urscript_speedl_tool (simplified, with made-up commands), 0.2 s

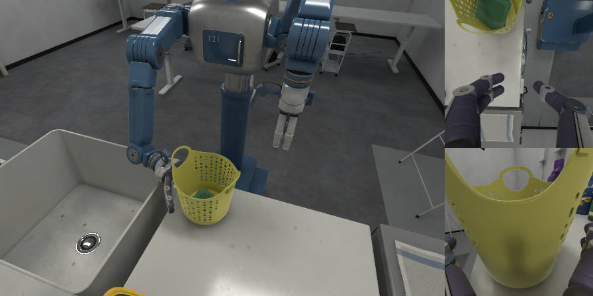R -55 577 479, 84 7 -55, -55 0 -84, 126, tips 0 -102 126, 12 101 129, -12 102 129. L 170 379 488, 1 100 1, 32 -1 95, 48, tips 0 33 145, 12 -32 147, -12 -32 147. Camera 650, 2 66 75, 100 -4 0

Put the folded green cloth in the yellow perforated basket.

right: speedl(in_tool([-0.005, -0.002, -0.089, 0.00, 0.00, 0.00]), a=5)
right: rq_move(0)
right: set_thumb([0.000, 0.000, 0.000])
right: set_index([0.000, 0.000, 0.000])
right: set_middle([0.000, 0.000, 0.000])
left: speedl(in_tool([0.000, 0.000, 0.000, 0.00, 0.00, 0.00]), a=5)
left: rq_move(158)
left: set_thumb([0.000, 0.000, 0.000])
left: set_index([0.000, 0.000, 0.000])
left: set_middle([0.000, 0.000, 0.000])
